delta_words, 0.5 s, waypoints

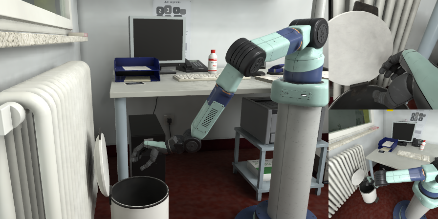R -104 491 1052, -61 77 -19, -73 -45 51, 36, tips 15 21 124, 21 72 126, 4 72 126, -12 73 121, -28 75 109. Camera 960, 0 24 97, 100 0 0

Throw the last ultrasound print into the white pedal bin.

R up 140 tipaway 1 cw 3 open 4t500498500i500502500m500501500r500502500l500502500
